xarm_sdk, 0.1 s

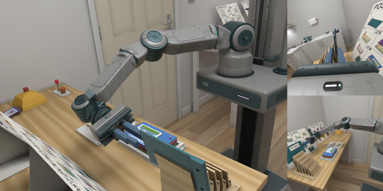R 706 217 181, -20 98 -8, 95 17 -24, 15. Base. Camera 939 646 515, -47 -78 -41, -83 55 -9
arm.set_servo_cartesian([706.2, 217.4, 180.6, -108.0, -75.2, 28.8])
arm.set_gripper_position(116)
base.move(0.0, 0.0, 0.0)

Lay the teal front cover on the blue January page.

arm.set_servo_cartesian([706.3, 220.6, 179.4, -107.9, -75.1, 28.7])
